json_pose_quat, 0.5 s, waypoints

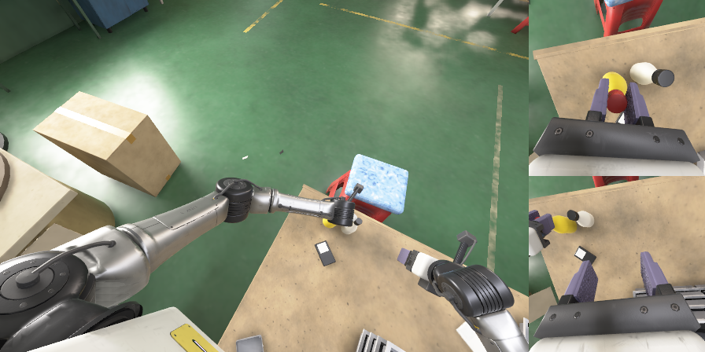R 474 -290 299, 37 4 -93, 11 -99 0, 64. L 565 -84 146, 44 -14 -89, -30 -95 0, 25. Base. Camera 213 35 883, 38 25 -89, 55 -83 0
{"right": {"position": [0.474, -0.290, 0.299], "rotation": [0.011, -0.980, -0.056, -0.188], "gripper": 0.064}, "left": {"position": [0.565, -0.084, 0.146], "rotation": [0.034, 0.960, -0.149, 0.234], "gripper": 0.025}, "base": [0.000, 0.000, 0.000]}

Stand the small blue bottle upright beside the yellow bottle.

{"left": {"position": [0.565, -0.084, 0.147], "gripper": 0.064}}
